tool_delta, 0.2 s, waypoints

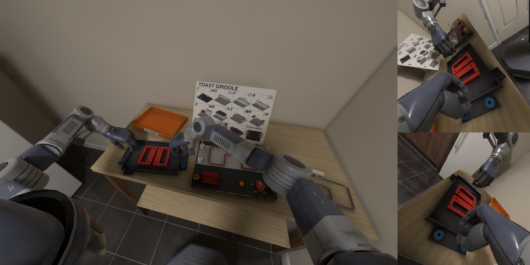R -93 572 420, 1 100 7, -98 0 19, 21, tips 15 29 124, 21 65 125, 4 65 125, -13 66 121, -28 67 109. L -361 571 449, 1 100 7, -100 1 2, 21, tips 15 -29 124, 21 -65 126, 4 -65 126, -12 -66 122, -28 -67 109. Base. Camera 627, 0 71 70, 100 0 0

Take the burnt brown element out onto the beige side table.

R499500486500500500501t499500500i500501500m500500500r500500500l500500500 L500500485500500500501t500500500i500500500m500499500r500500500l500500500 B500500500
